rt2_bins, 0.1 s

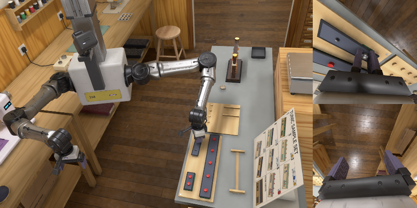R 576 -71 237, 0 0 -100, 0 -100 0, 94. L 316 518 35, 0 0 -100, -99 -15 0, 17. Base. Camera 1348 426 1243, -74 -8 -66, 1 99 -12

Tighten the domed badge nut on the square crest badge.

0 128 128 128 128 128 128 0 128 128 128 128 128 125 220 128 128 128
